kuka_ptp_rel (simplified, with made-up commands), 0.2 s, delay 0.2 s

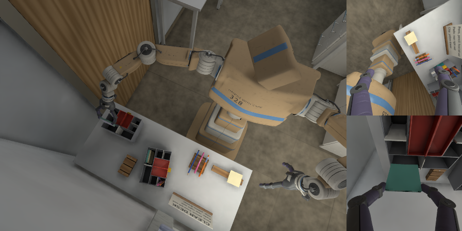R joints 109 76 -118 57 -47 20 -12, 470 -669 196, 59 3 -81, -4 100 0, 70, tips 0 -45 146, 0 41 146. L joints 136 31 -110 91 -84 51 -56, 370 211 384, -9 -27 -96, 90 -43 3, 126, tips 0 75 146, 0 -74 147. Torso joints 534. Base. Camera 592 -175 1316, -27 -14 -95, -45 89 0

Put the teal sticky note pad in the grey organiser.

R: PTP_REL {A1 -6.41, A2 1.17, A3 0.82, A4 1.57, A5 7.38, A6 0.12, A7 2.27}
R: GRIP(54.6)
